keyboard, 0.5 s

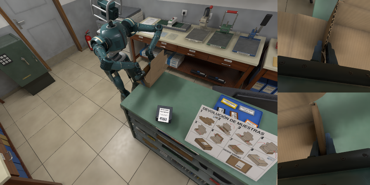R -31 909 867, 36 88 -31, -59 -4 -80, 12. L 108 916 1069, 37 89 -28, -60 0 -80, 12. Base. Camera 1786, -8 76 64, 100 10 0

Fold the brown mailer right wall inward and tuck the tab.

R> d1 f8 x2 L> z28
